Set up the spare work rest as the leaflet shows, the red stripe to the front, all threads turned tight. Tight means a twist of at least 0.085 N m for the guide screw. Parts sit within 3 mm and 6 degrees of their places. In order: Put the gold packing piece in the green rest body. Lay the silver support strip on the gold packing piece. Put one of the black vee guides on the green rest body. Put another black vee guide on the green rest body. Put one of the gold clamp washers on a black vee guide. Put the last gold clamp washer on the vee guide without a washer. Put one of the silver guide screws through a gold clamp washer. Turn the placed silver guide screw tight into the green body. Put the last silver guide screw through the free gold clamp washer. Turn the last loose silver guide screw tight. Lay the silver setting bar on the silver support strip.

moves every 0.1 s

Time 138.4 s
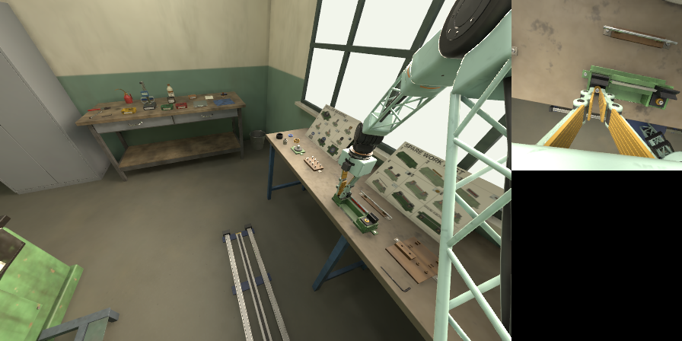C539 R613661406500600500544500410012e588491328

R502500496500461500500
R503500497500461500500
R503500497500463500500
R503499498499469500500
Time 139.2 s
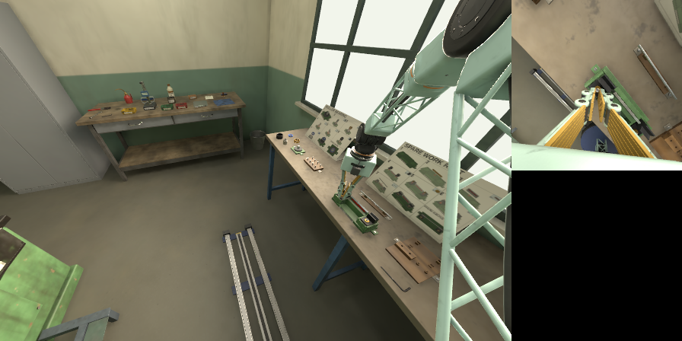C539 R614661404500600500584500446008e589491327

R497500502500536500500
R497500503500539500500
R498499504500540500500
R498499504501540500500
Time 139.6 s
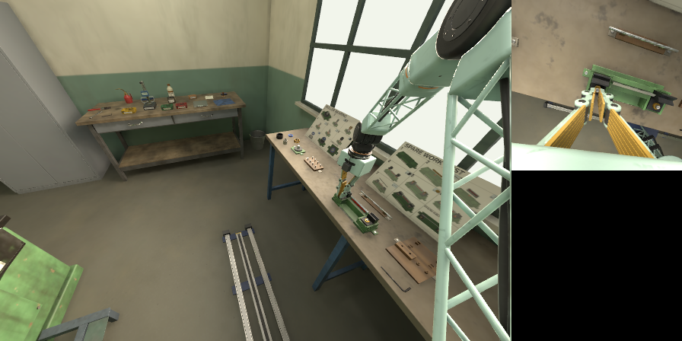C539 R613661406501600499546499411008e588492329

R499499504502540501500
R500499504502540500500
R501499504501540500500
R501499504500540500500
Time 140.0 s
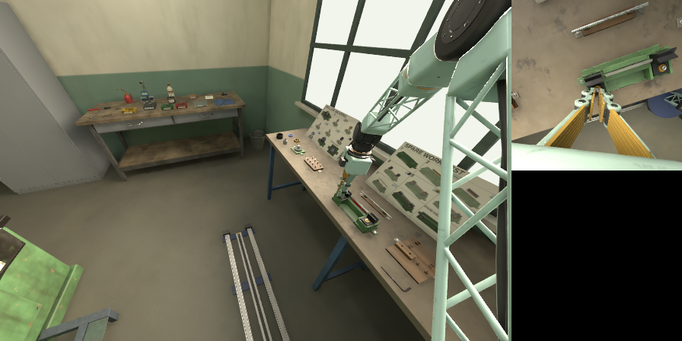C539 R613661408500600499478499402008e588492329

R501499503501534500500
R501499502501525499500
R501499501501515499500
hold
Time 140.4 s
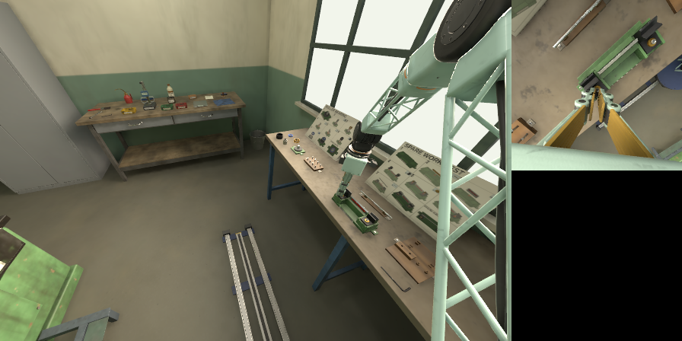C539 R613661409500600500448500415008e588493329

R500499500500501500500
hold
R500499500500500500510
R500499499500493500505
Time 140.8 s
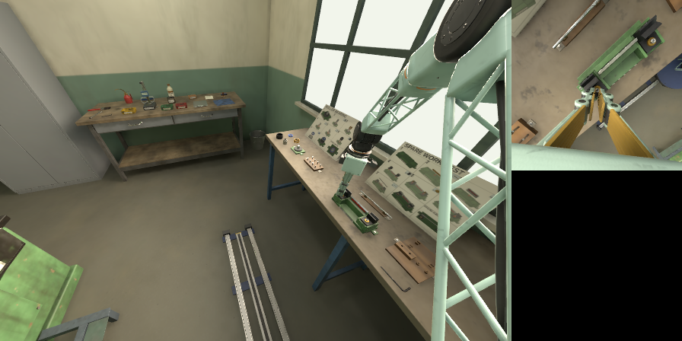C539 R613661409500600500448500414008e588493330

R500499498500484500500
R499499497500474499500
R499500496500466500500
R499501496500461500500
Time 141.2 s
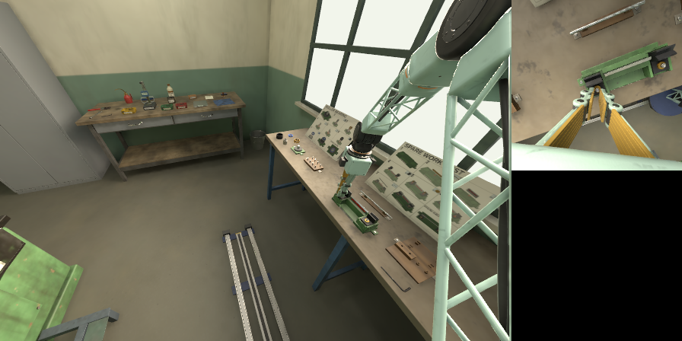C539 R613661408500600500482500402013e588492329

R500500496500460500500
R500500496500460500500
R502500496500460500500
R502500496500460500500
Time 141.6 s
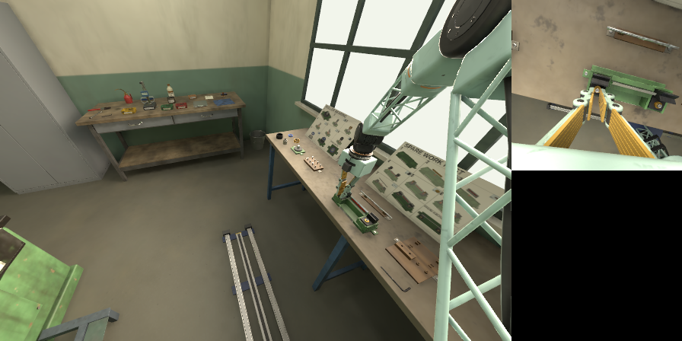C539 R613661406500600501549501413013e588491328

R502499496500461500500
R503500497499461500500
R503500498499465500500
R503500499500472500500
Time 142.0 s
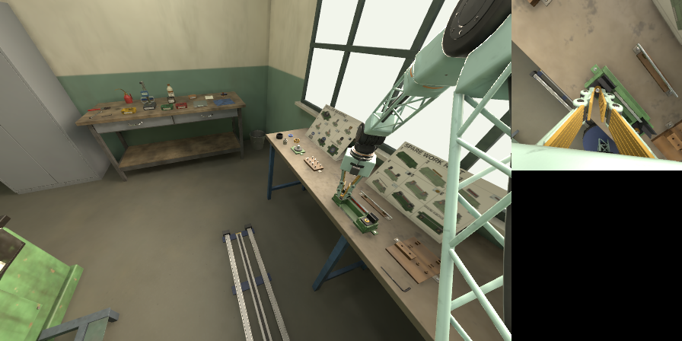C539 R614661404500600500588500452013e589491327

R502500499500486500487
R500500500500504500500
R498500501500520500500
R497500502500532500500
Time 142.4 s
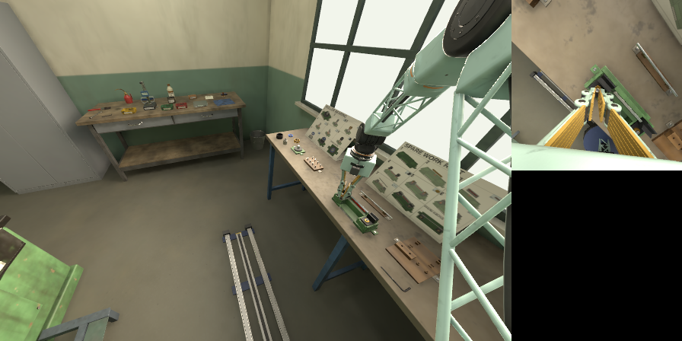C539 R614661404500600500585500447009e589491327

R497500503500538500500
R497500503500539500500
R498500504500540500500
R499500504501540500500
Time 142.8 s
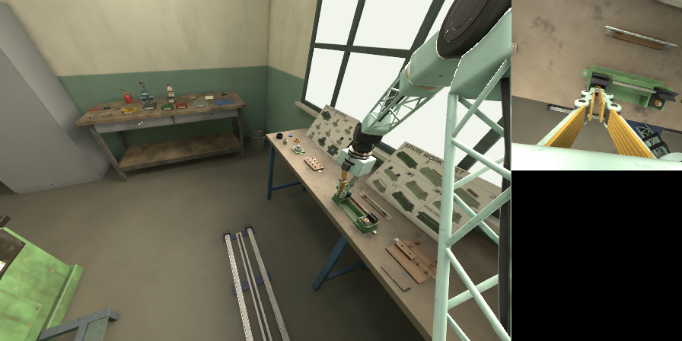C539 R613661406500600499533499406008e588491328

R499500504501540500500
R500500504501540500500
R501500504501540500500
R501500504501538500500
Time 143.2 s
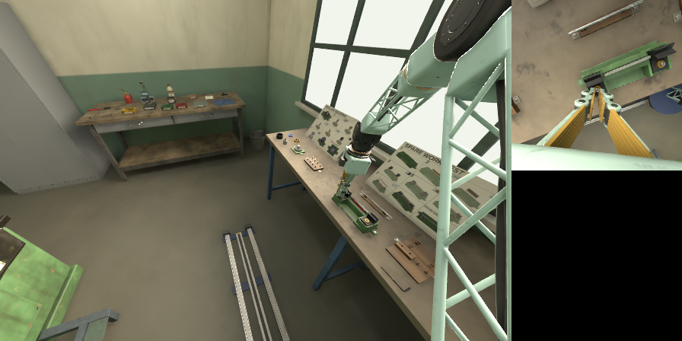C539 R613661408500600499472499404008e588492329

R501500503501531500500
R501500502501520500510
R500499500501501500505
R500499498501484500500
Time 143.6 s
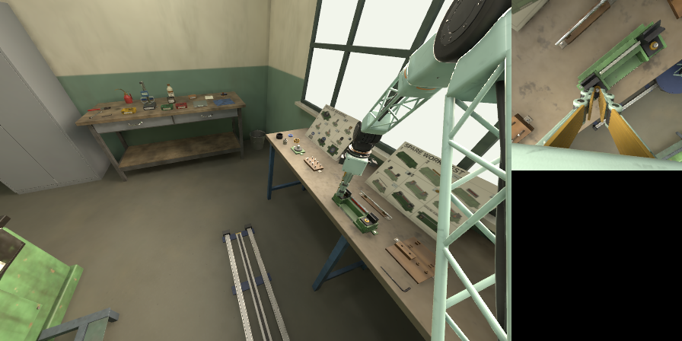C539 R613661408500600500456500410013e588493329

R499499497500470500500
R499501496500462500500
R499501496500460500500
R500500495500460500500
